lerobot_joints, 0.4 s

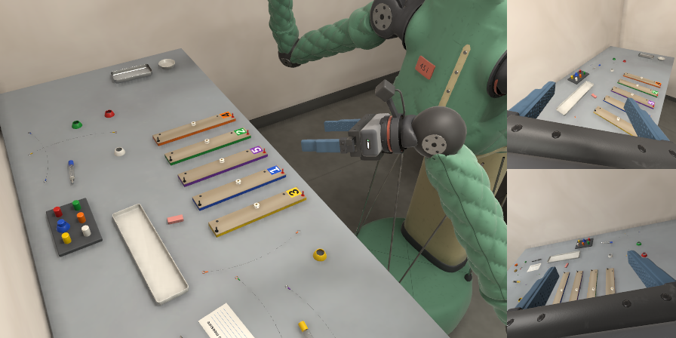R joints 6 52 52 140 -103 88 19, 494 -540 1250, 92 18 -35, 16 -98 -10, 110. L joints 43 37 -13 131 -106 73 -11, 673 141 1222, 55 -78 -31, -84 -48 -28, 110. Torso joints 629. Base. Camera 1143 673 1765, -39 -64 -67, -85 52 -1
{"right_j1.pos": 5.7, "right_j2.pos": 52.0, "right_j3.pos": 51.5, "right_j4.pos": 140.4, "right_j5.pos": -103.3, "right_j6.pos": 88.4, "right_j7.pos": 19.1, "right_grip.pos": 100, "left_j1.pos": 43.1, "left_j2.pos": 37.0, "left_j3.pos": -12.5, "left_j4.pos": 131.2, "left_j5.pos": -106.4, "left_j6.pos": 72.7, "left_j7.pos": -10.8, "left_grip.pos": 100, "t1.pos": 629.1, "forward.pos": 0.0, "left.pos": 0.0, "turn_left.pos": 0.0}

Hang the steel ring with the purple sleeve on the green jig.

{"right_j1.pos": 5.5, "right_j2.pos": 51.5, "right_j3.pos": 52.0, "right_j4.pos": 140.0, "right_j5.pos": -103.2, "right_j6.pos": 88.4, "right_j7.pos": 18.4, "right_grip.pos": 100, "left_j1.pos": 43.6, "left_j2.pos": 36.7, "left_j3.pos": -13.2, "left_j4.pos": 131.2, "left_j5.pos": -106.8, "left_j6.pos": 72.9, "left_j7.pos": -10.3, "left_grip.pos": 100, "t1.pos": 629.1, "forward.pos": 0.0, "left.pos": 0.0, "turn_left.pos": 0.0}
